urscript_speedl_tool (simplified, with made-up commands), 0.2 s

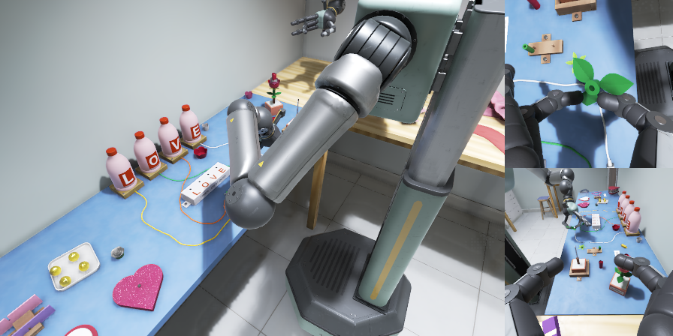R 241 378 1287, -54 25 -80, -83 -1 56, 60, tips 0 -40 137, 23 102 129, 0 38 139, -23 103 129. L 54 619 837, 23 80 56, 75 22 -63, 15, tips 0 19 129, 23 -89 139, 0 -14 131, -23 -95 136. Base. Camera 1492, -3 65 76, 100 4 0

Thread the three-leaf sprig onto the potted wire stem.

right: speedl(in_tool([0.000, 0.000, 0.000, 0.00, 0.00, 0.00]), a=5)
right: rq_move(134)
right: set_thumb([0.000, 0.000, 0.000])
right: set_index([0.000, 0.000, 0.000])
right: set_middle([0.000, 0.000, 0.000])
right: set_ring([0.000, 0.000, 0.000])
left: speedl(in_tool([-0.125, -0.106, 0.034, -0.01, -0.58, 0.31]), a=5)
left: rq_move(254)
left: set_thumb([0.000, 0.000, 0.000])
left: set_index([0.000, 0.000, 0.000])
left: set_middle([0.000, 0.000, 0.000])
left: set_ring([0.000, 0.000, 0.000])
set_base([0.000, 0.000, 0.00])
